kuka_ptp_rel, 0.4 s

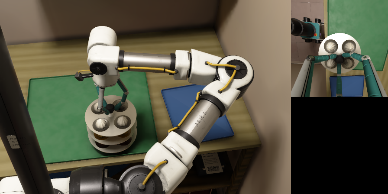R joints 109 48 -89 131 105 -93 108, 457 -128 185, 0 0 -100, 91 -41 0, 24, tips 0 -17 198, 17 7 199, -18 9 199. Torso joints 294. Base. Camera -328 -182 1164, 64 -6 -76, -8 -100 1

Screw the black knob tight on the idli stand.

PTP_REL {A1 -0.03, A2 -0.06, A3 0.05, A4 -0.12, A5 0.13, A6 -0.05, A7 1.59}
GRIP(9.4)
SET_index({index_x 0.9, index_y 0.2, index_z -0.1})
SET_middle({middle_x 1.2, middle_y 0.3, middle_z -0.4})
